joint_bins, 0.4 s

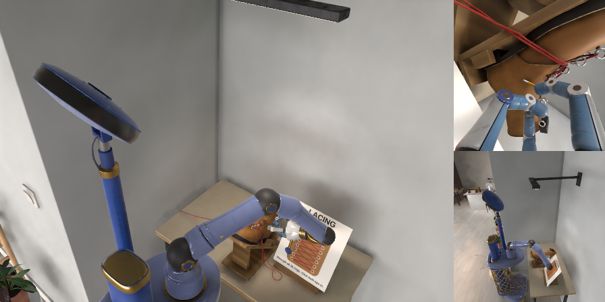R joints 28 60 -13 77 55 102 -150, 504 -95 987, -3 92 -39, 2 39 92, 20, tips 0 19 110, 15 9 133, -15 8 133. Torso joints 592. Base. Camera -517 -618 2174, 65 50 -57, 62 -79 2

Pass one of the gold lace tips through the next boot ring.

132 121 143 144 121 112 127 46 128 132 123 128 128 128 128 128 128 128 128 128 128
